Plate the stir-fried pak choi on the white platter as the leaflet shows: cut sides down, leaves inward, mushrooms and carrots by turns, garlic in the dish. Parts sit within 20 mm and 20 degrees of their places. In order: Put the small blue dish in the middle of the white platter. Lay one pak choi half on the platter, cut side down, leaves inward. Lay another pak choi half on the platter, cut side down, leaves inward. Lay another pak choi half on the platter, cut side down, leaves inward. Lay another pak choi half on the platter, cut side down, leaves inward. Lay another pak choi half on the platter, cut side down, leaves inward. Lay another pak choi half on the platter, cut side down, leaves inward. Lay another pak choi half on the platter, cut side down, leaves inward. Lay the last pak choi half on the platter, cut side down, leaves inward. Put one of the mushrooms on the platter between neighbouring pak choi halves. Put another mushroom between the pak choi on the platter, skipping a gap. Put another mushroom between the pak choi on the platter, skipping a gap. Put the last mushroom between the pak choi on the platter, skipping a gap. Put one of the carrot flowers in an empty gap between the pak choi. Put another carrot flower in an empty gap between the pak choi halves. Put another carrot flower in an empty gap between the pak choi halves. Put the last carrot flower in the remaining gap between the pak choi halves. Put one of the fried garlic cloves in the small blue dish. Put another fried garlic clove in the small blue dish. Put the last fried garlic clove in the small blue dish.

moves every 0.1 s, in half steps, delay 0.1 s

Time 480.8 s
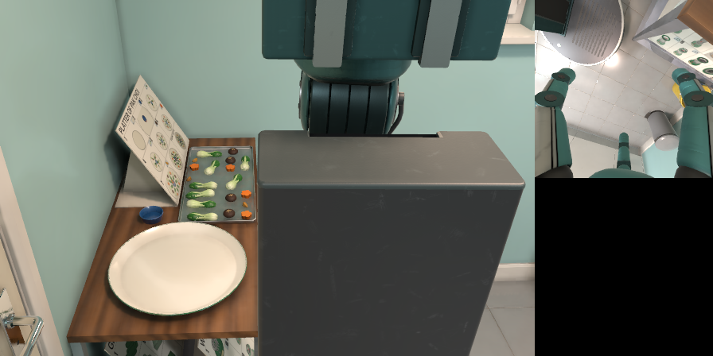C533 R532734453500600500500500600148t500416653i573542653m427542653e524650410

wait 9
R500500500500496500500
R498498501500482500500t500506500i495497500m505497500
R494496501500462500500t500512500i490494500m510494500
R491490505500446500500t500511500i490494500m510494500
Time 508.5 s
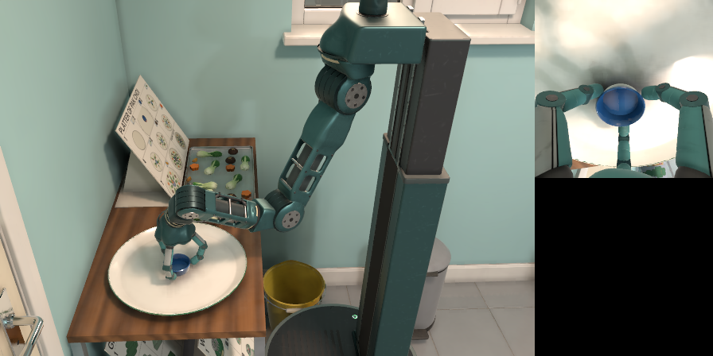C533 R444733504500600500573500432066t500457650i533519646m462522649e510701520

Rt500495502i507504506m497502503
Rt500497501i506503504
hold
hold
hold
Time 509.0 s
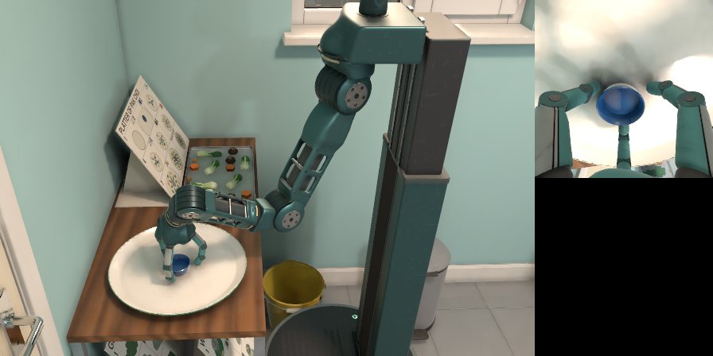C533 R444733504500600500573500432078t500452653i540523652m459524653e510701520

hold
Ri501500500
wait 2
R500482500m501500500
R501464506
R510456534499508503500
R521458566499516503500
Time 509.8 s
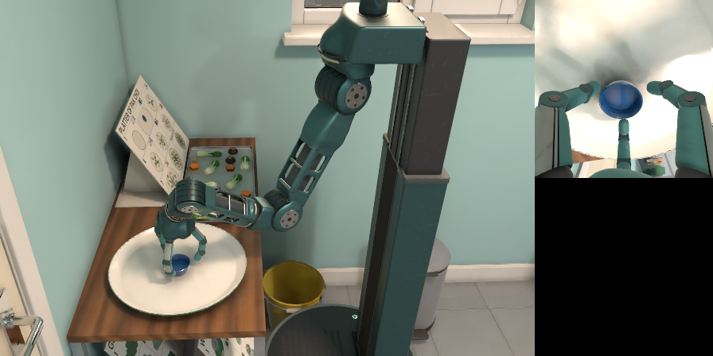C533 R444728505500600500573500431078t500452653i541523652m459524653e509700519

R528474590499522503500
R531490602500528504500t500503500i498499500m502499500
R535500609501532506500t500508493i493496492m507496492
R536500608499532507500t500512488i490494487m510494487
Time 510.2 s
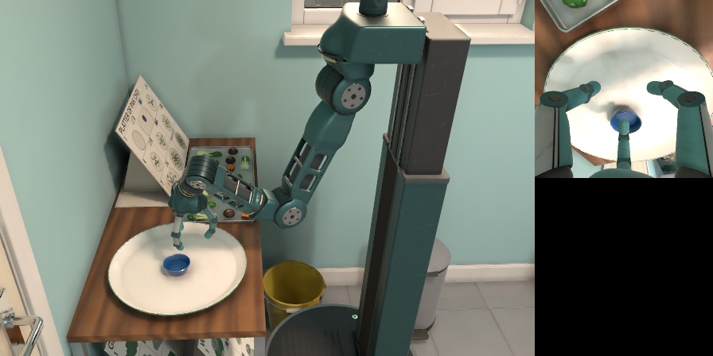C533 R450723525496600499559502419076t500454653i540523652m460523652e513703526

R535500606501534506500t500512486i490494486m510494486
R534500607501536506500t500508495i497498499m503499499
R534500607503536505500t500503500i496497500m504497500
R534500607502536503500t500498502i499499497m501499497
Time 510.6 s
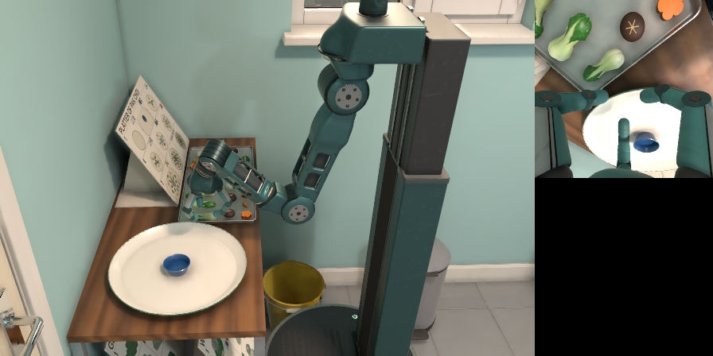C533 R457723549491600500536504407051t500467640i530517641m470517642e520707535

R534502607501538502500t500499497
R534500607503538501500t500501497i501501500m499501500
R534500607502538499500t500504497i497498499m503498499
R531500607502538499500t500501498i501500500m499500500
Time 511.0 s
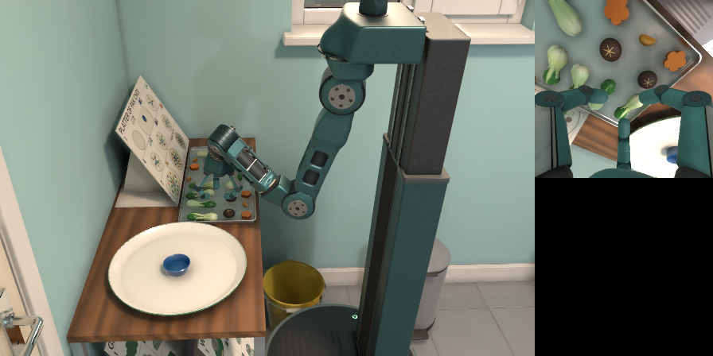C533 R465723572490599503508504400049t500467639i528516639m472516639e523707541

R531500607501536497500t500501500i497498497m503498497
R532500608500534496500t500504498i494497495m506497495
R533500610499534494500t500499499i501501499m499501499
R532500608497532495500
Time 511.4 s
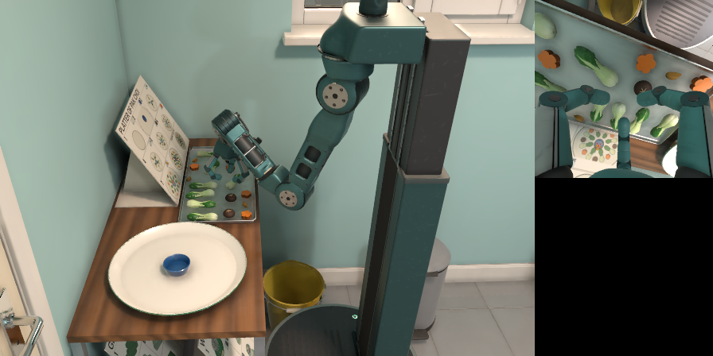C533 R472723595493600504482503402039t500471637i524514635m476514635e520706549

R532500608497530495500
R532500608497528495500
R532502608497526495500
R531506607497524495500
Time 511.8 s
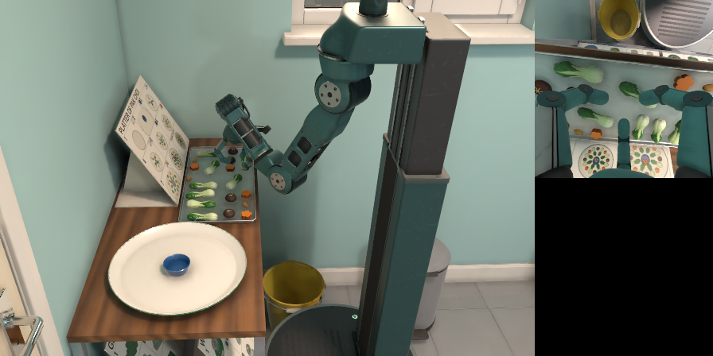C533 R479723619498600502460501408047t500468637i528516636m472516636e515701562

R527508593498520497500
R521508573499516498500
R511504540
R502500512
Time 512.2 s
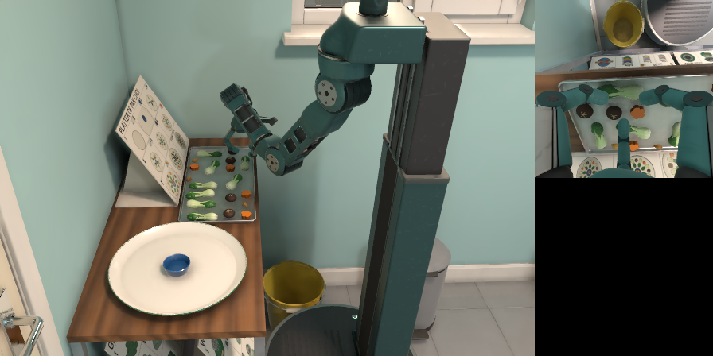C533 R484725637500600499448499415048t500468637i528516636m472516637e513695575

hold
hold
hold
hold
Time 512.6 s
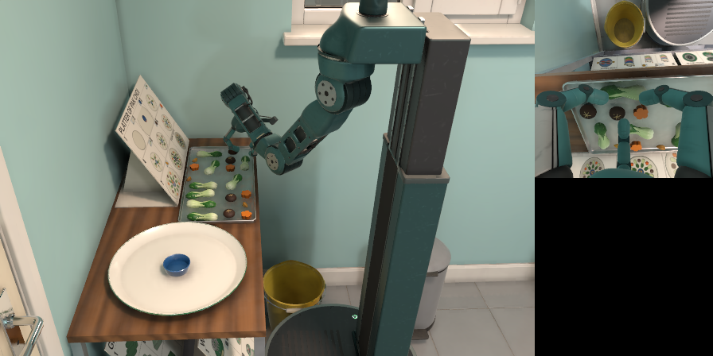C533 R484725638500600500448500414048t500468637i528516636m472516637e513694576

R496522498
R493544495500502500500
R493548495
R496538498
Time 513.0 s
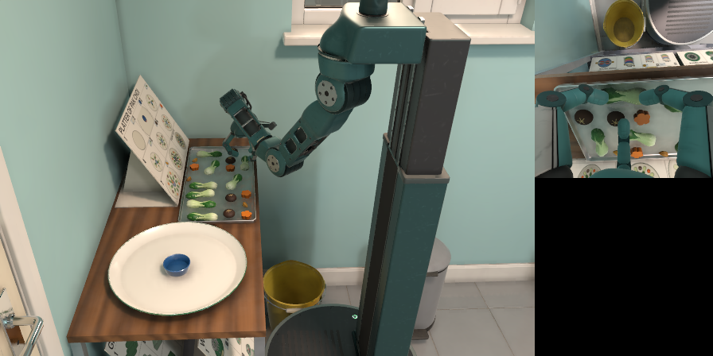C533 R483731637500600500448500415048t500468637i528516636m472516637e514695575

R500526500
R500516500
R494510501
R487508501
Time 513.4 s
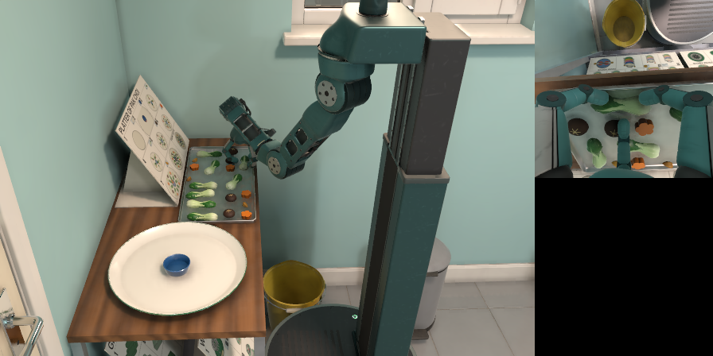C533 R483736637500600500447500415048t500468636i528516636m472516637e514696574

R484506500
R484504500t500502500i498499500m502499500
R491508500t500504500i496498500m504497500
R497512499t500504500
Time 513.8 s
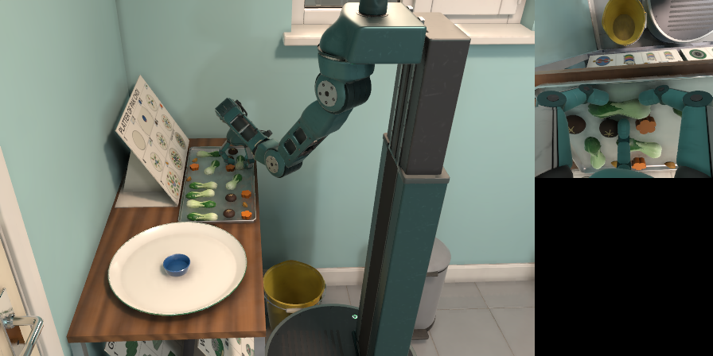C533 R479737637500600500447500415046t500469636i527516636m473516636e513695574

R500510500t500504500i496498500m504497500
Rt500505500i496498500m504498500
Ri496498501m504498501
Ri501500501m499500501
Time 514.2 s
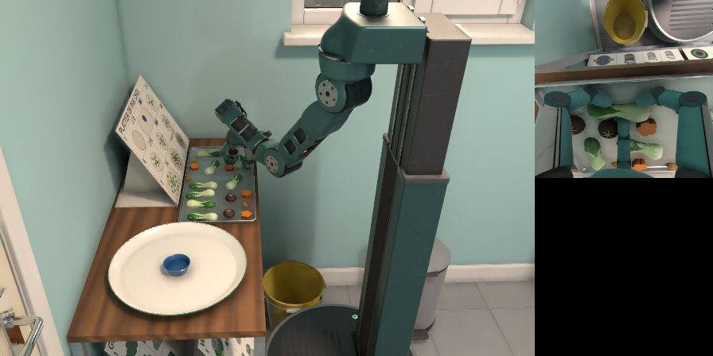C533 R479738637500600500448500415036t500474636i523514636m477513636e512695574

Rt500503500
Rt500503500
Rt500503500
Rt500503500
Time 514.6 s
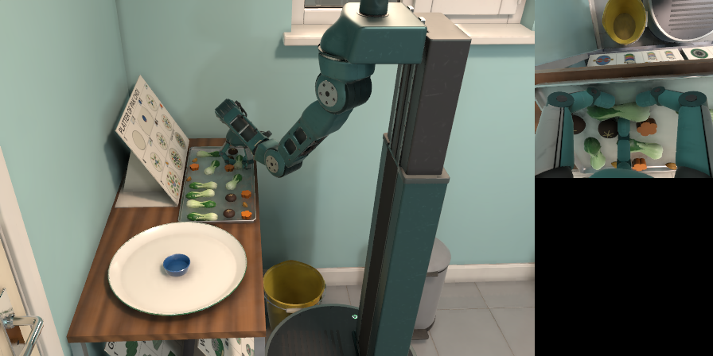C533 R479738637500600500448500415034t500477636i524514636m477513636e512695574

hold
Rt500503500
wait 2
Rt500502501
hold
Rt500502501
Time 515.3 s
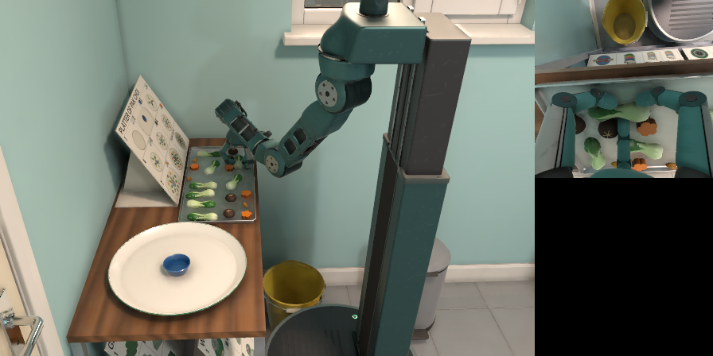C533 R479738637500600500447500415032t500481636i523514636m477513636e512695574

Rt500502500
hold
Rt500502500
hold
Rt500502500
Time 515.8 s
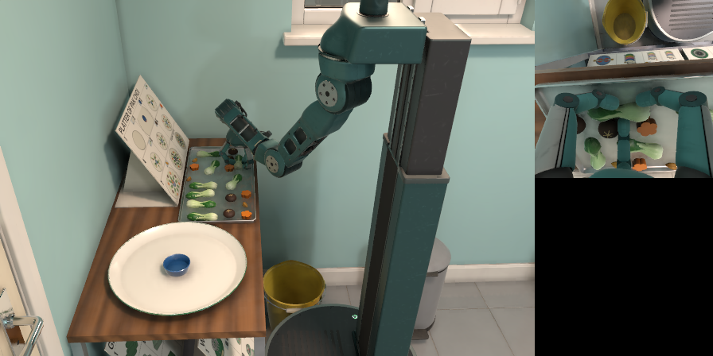C533 R479738637500600500447500415030t500484636i524514636m476514636e512695574

hold
Rt500502500
hold
Rt500499499i498499499m502499499
Rt500500499i495497498m505497498
hold
Rt500501499
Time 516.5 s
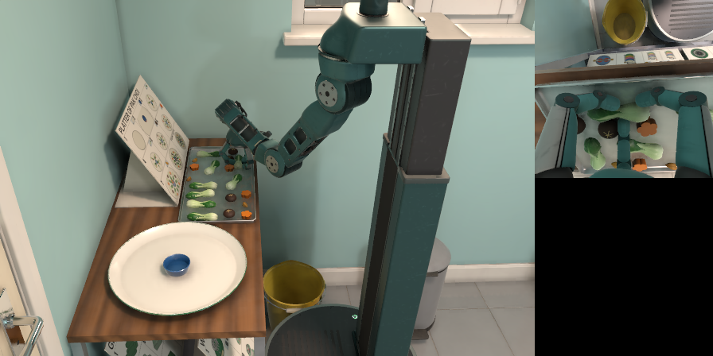C533 R479738637500600500447500415030t500485635i523513635m476514636e512695574

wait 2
R501506497
R501500497
R501490497
R500470500
R500448500
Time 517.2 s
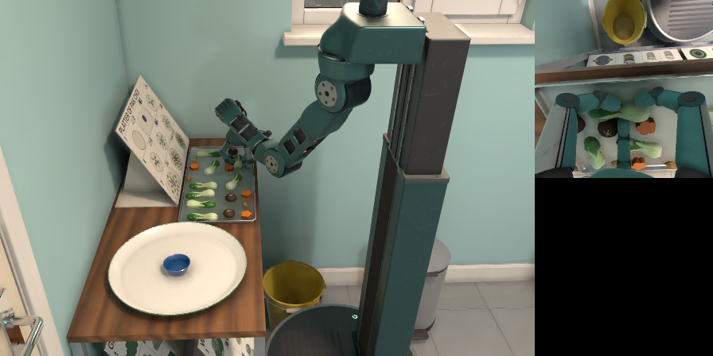C533 R479737637500600500447500415029t500485634i522513636m476514636e512695574

R500434500m506497497
R500434500
R500458500
hold
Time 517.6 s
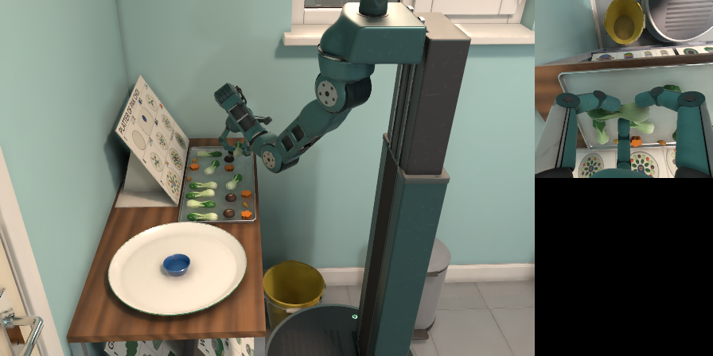C533 R479724637500600500447500415029t500485634i522513636m476514636e510693576

hold
hold
R492500491512514509500
R483498478523528519500
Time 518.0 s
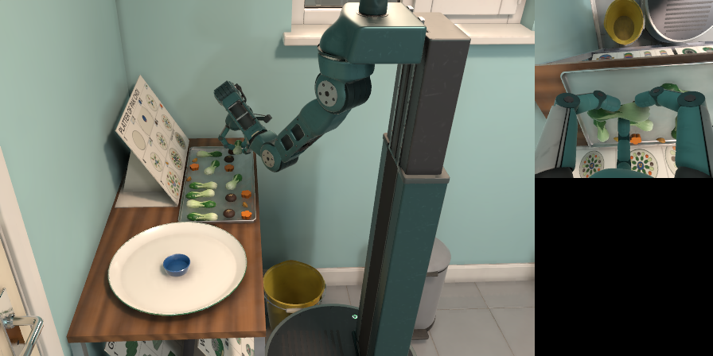C533 R479723637499600501446500416029t500485634i522513636m476514636e510692577

R476498465530538529500
R470496460532544537500
R466496457527546544500
R464494456523546549500
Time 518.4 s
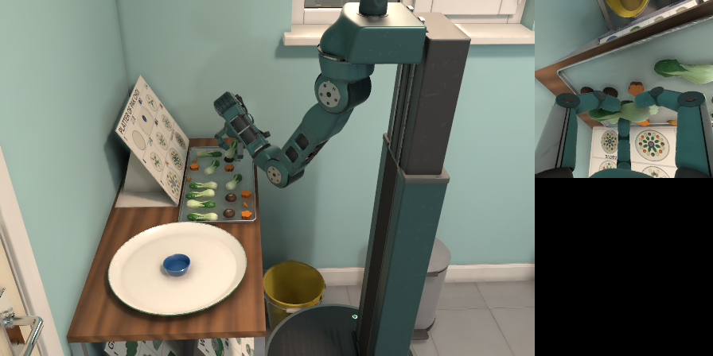C533 R473722630480594526424501435029t500485634i522513636m476514636e513699567

R465494455517544555500
R464492454512540558500
R462490450504536560500
R461490448497534564500
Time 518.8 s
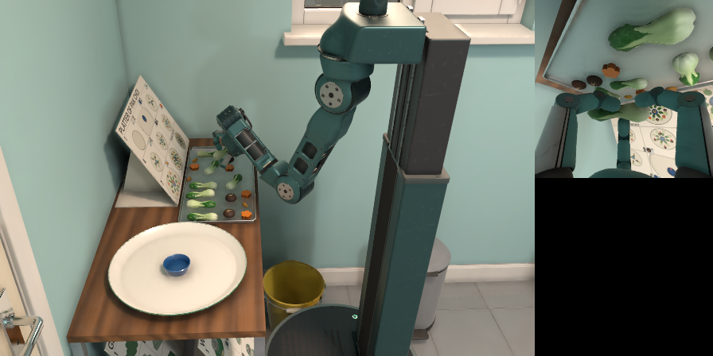C533 R465720621456577546412473461028t500485634i522513636m476514636e520705555

R462490446488530564500
R462490441481526564500
R460490438474522563500
R461492435466520561500
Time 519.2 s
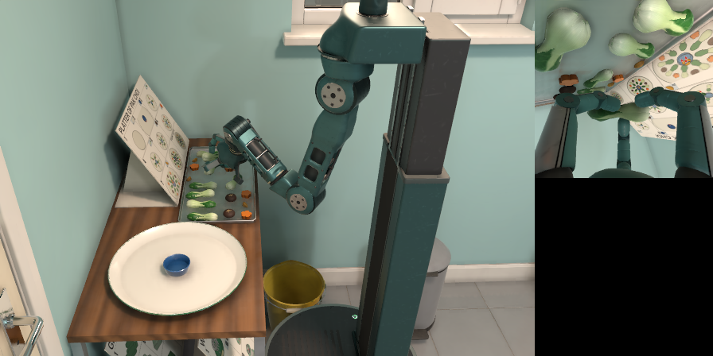C533 R456717608435555552429431484028t500485634i522513636m476514636e528708548

R463492431457516554500
R466494427450514549500
R466498425443512542500
R467500422439510535500
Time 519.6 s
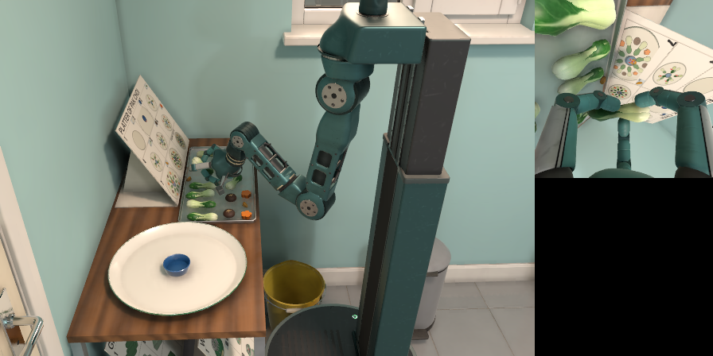C533 R448716593422544545461410519028t500485634i522513636m476514636e534709543

R471502420434512526500
R475504420431512516500
R478506421430514506500
R481508421431516496500
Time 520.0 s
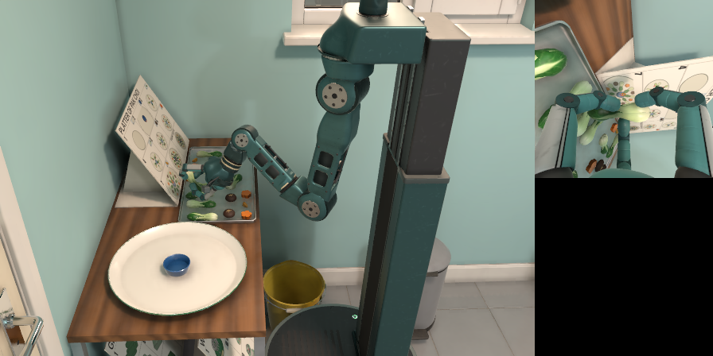C533 R442717575419550531479426564028t500485634i522513636m476514636e535710542

R484510424433520487500
R486510427435524479500
R489510428440528472500
R490510430446530466500
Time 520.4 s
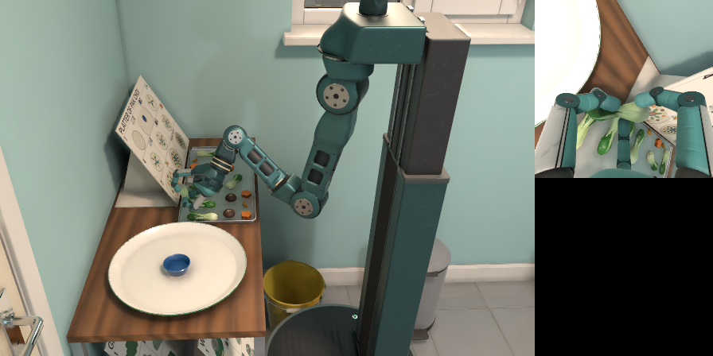C533 R439719558430570515487467594028t500485634i522513636m476514636e530709544

R494510432452534460500
R496508436459538457500
R497508437466540453500t500501500i497498498
R497510437471544450500i498499499m504498498
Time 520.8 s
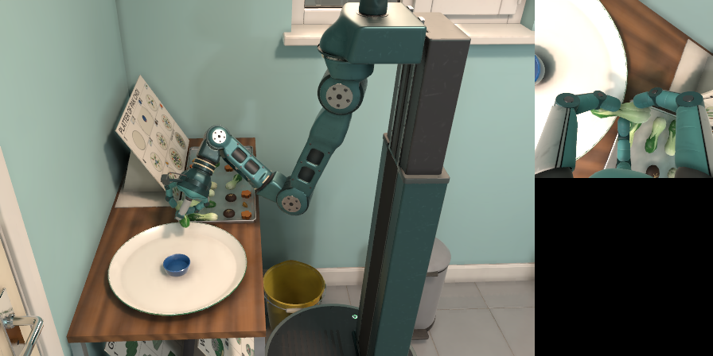C533 R439722543458591503509500600026t500486634i521512635m477513636e520706544

R497516442482546448500
R499526445490544450500
R501546461494532465500i498499499
R499558478498520480500m505497498
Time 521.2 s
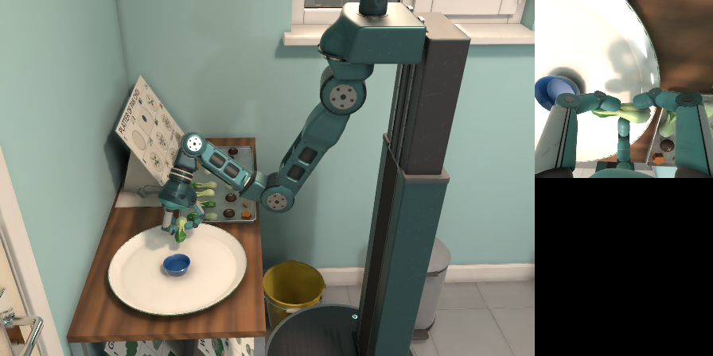C533 R439727530494600500541502591026t500486634i520512635m477513636e508702541

R502550492
R502534499499502498500
R501520502m504498498
R500512500m504497498
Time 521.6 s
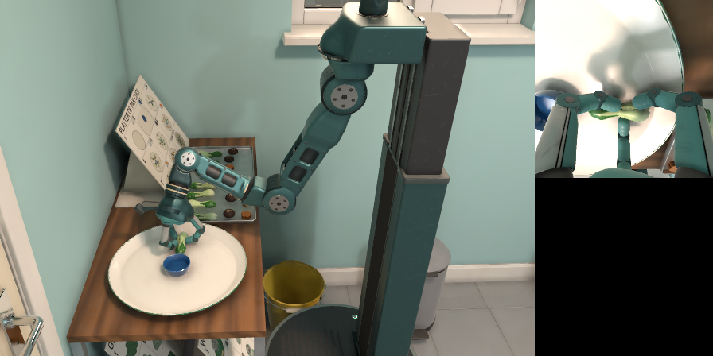C533 R440736529500600500547500588024t500487634i519511634m477513636e509702540

Rt500496502i501501502m503498499
Rt500489503i505503503m500500499
Rt500484503i507504503m498501500
Rt500485503i506504502m498501500
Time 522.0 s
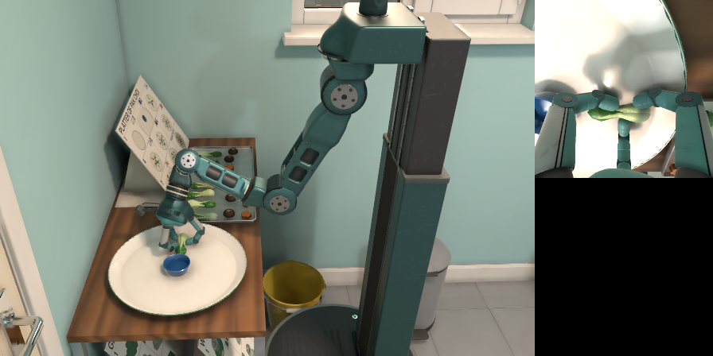C533 R440737528500600500547500588031t500480636i521512635m476514636e510703540

Rt500489501i505503501m497502501
Rt500493501i504502501
Rt500494502i501501500m499500500
Rt500501501i497498499m503498499
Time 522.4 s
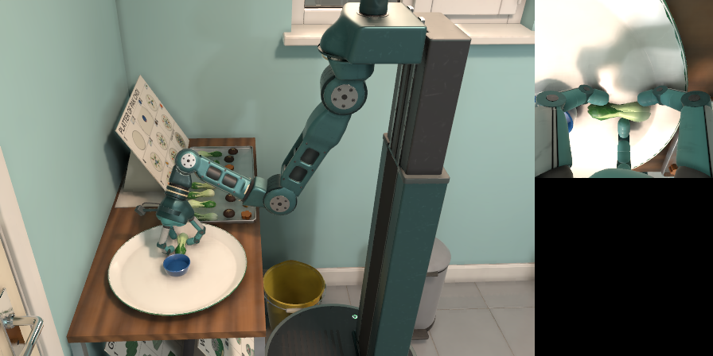C533 R440737528500600500547500588045t500468636i526515636m474515636e510703540

Rt500504500i494496498m506497498
hold
Rt500501500i502501501m498501501
Ri504502501m496502501
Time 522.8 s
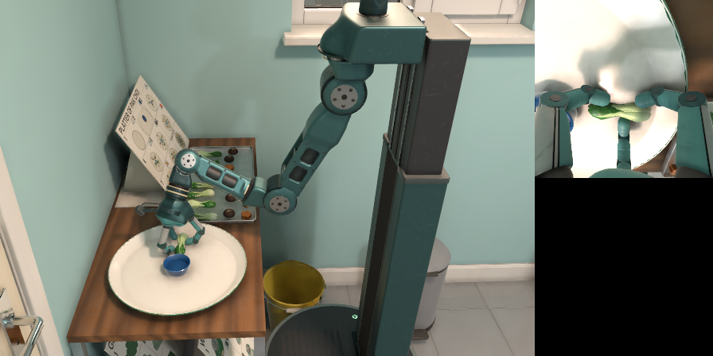C533 R440737528500600499547501588038t500471636i522513635m477513635e510703540

Ri505503502
Ri502501501
R500498500
R500486500
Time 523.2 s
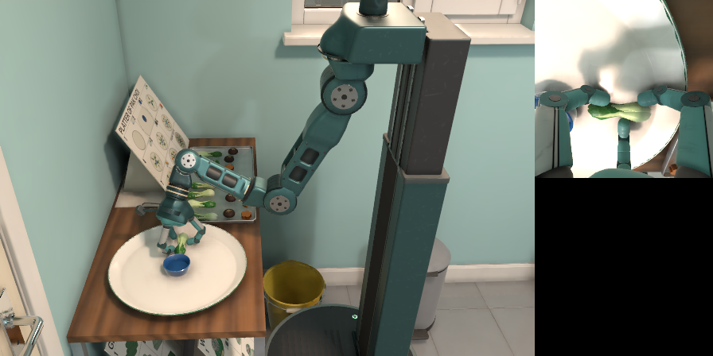C533 R440737528500600500547500588043t500470636i526515636m474515636e510703540

R500468504
R503444517500504500500m501500500
R506432535500512500500t500498500i502501500m498501500
R513448564500524500500
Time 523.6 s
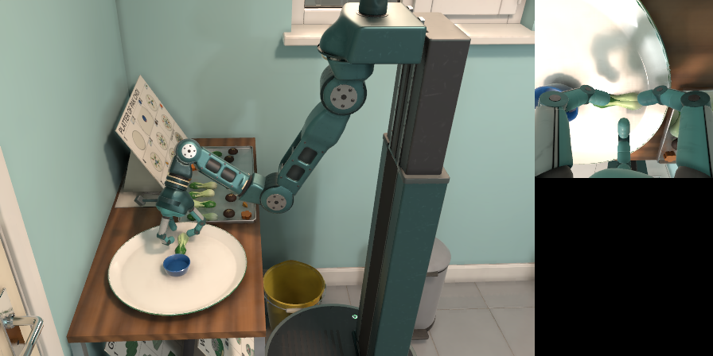C533 R440729531500600500549500587044t500470637i526515637m474515636e508702541

R521472589500532500500
R523490602502536499500
R523498604502538499500
R524504603500538500500
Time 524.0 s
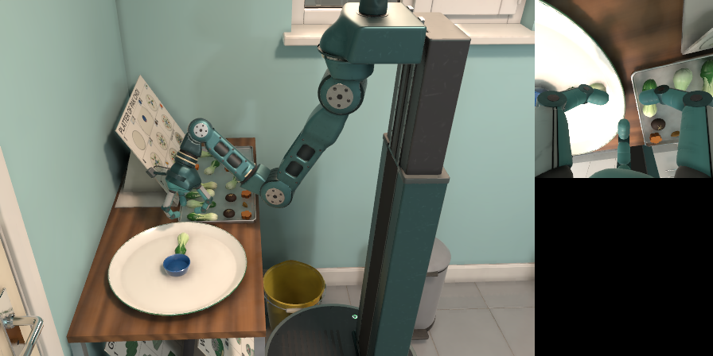C533 R444723550500600500568500573048t500468637i528516637m472516636e509702547

R523508602500536500500
R520510588502532499500
R515510567502524499500
R508506539502514499500
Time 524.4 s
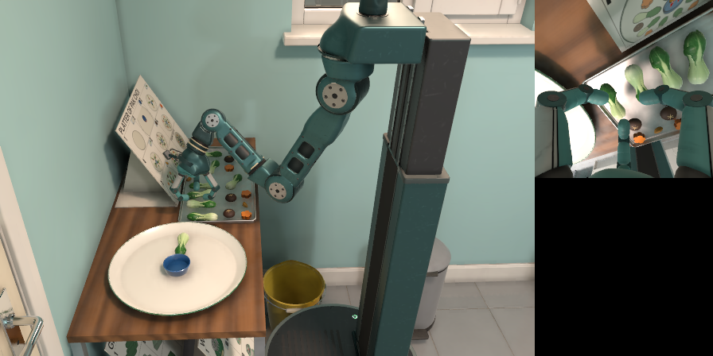C533 R449725570500600499585501553048t500468637i528516637m472516636e513702554

hold
hold
hold
hold
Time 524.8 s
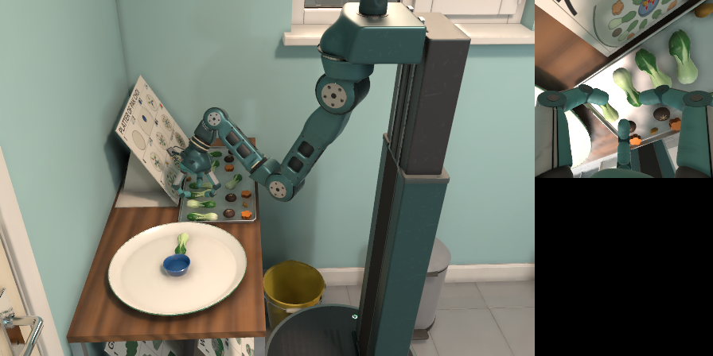C533 R449725574500600500587500550048t500468637i528516637m472516636e513702555

R503530498
R507558496
R506560494
R502544496
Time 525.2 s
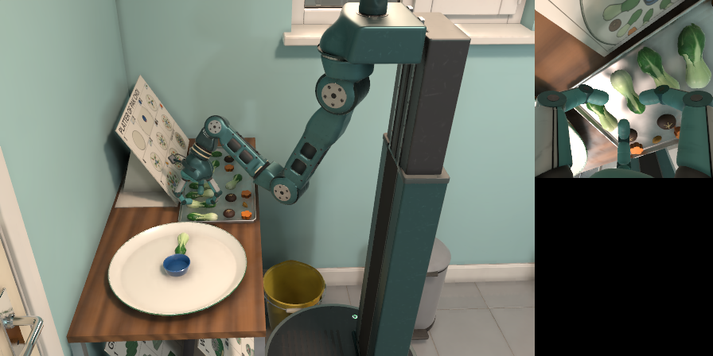C533 R450733573500600500587500550048t500468637i528516637m472516636e516704553

R500530500
R498516501
R500508500
R502508499
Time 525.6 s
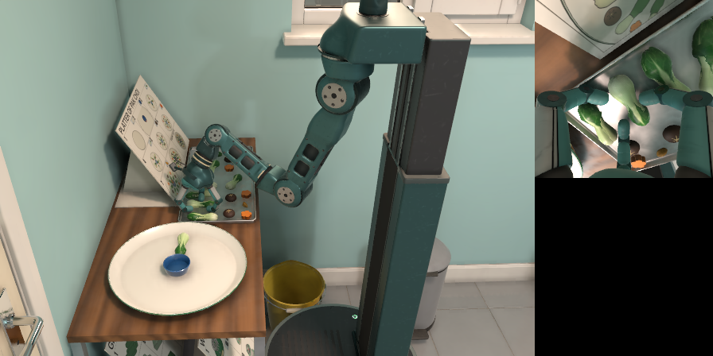C533 R450738573500600500586500550048t500468636i528516636m472516636e519705552

hold
Rm500500501
hold
Rt500499501
Ri501501501
R500506500m500500502
R500504500t500502500i498499501m503498501
Rt500504501i496498501m505497501
Rt500504500
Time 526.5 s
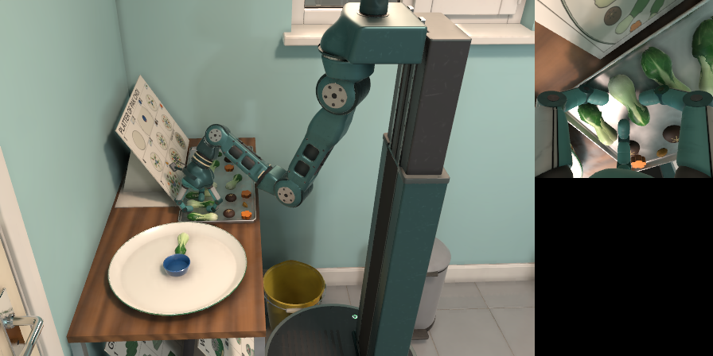C533 R450738573500600500586500550046t500469636i527516636m473516636e519705552

R502504499t500505500i496498500m504498500
Rt500504500i496498500m504498500
Rt500504500i496498500m504498500
Ri496498500m504498500
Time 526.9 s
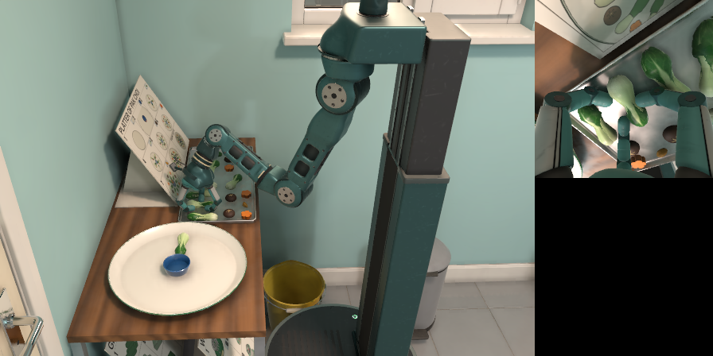C533 R450738573500600500586500550035t500475636i523513636m478513636e519705552

Rt500503500i501500500m504498500
Rt500503500m504498500
Rt500504500m504498500
Rm504498500
